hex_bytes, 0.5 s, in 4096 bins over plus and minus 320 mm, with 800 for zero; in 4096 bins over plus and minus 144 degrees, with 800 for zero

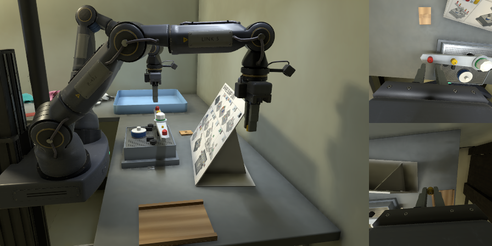R 177 220 683, 0 100 0, 16 0 -99, 17. L -129 263 1190, 0 100 0, 17 0 -99, 25. Base. Camera 451, 0 30 95, 100 -1 0

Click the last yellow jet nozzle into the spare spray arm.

67F5D573D800800800FFF7E28007BC800800800C6B800800800
